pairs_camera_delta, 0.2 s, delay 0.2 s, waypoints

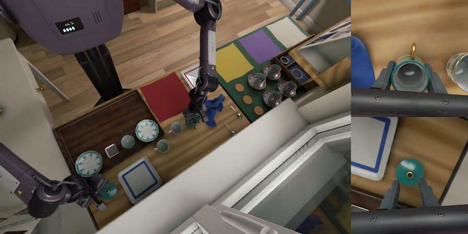R -309 312 708, 3 43 90, -52 77 -35, 35. L 94 29 912, -2 58 81, -94 25 -21, 50. Base. Camera 886, 12 -35 -93

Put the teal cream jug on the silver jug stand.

R: position x=-1 y=+0 z=+0 | L: position x=+7 y=-21 z=-56 rotation rx=+0.1 ry=+0.1 rz=+0.0 grip=-16 | base forward=+1 left=+0 turn_left=+0.0
